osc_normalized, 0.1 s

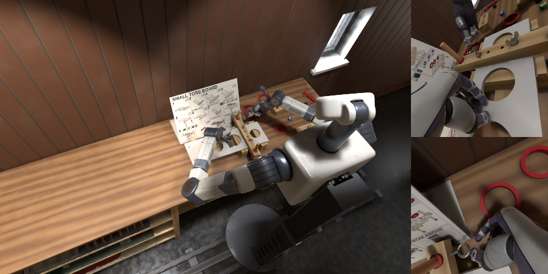R 578 -107 85, -7 76 -65, 64 -46 -61, 4, tips 15 33 124, 16 61 125, 6 44 74, -10 40 66, -21 39 60. L 480 111 80, 5 -10 -99, -49 86 -11, 13, tips 16 -33 124, 21 -61 126, 4 -61 125, -13 -62 122, -27 -64 109. Base. Camera -200 616 1362, 48 -27 -84, -40 -91 6

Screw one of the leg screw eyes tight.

[-0.003, 0.003, -0.001, 0.013, -0.188, 0.158, 0.92, 0.000, 0.000, 0.000, 0.000, 0.000, 0.000, 0.000, 0.000, 0.000, 0.000, 0.000, 0.000, 0.000, 0.000, 0.000, 0.000, 0.000, 0.000, 0.000, 0.000, 0.000, 0.42, 0.000, 0.000, 0.000, 0.000, 0.000, 0.000, 0.000, 0.000, 0.000, 0.000, 0.000, 0.000, 0.000, 0.000, 0.000, 0.000, 0.000, 0.000]
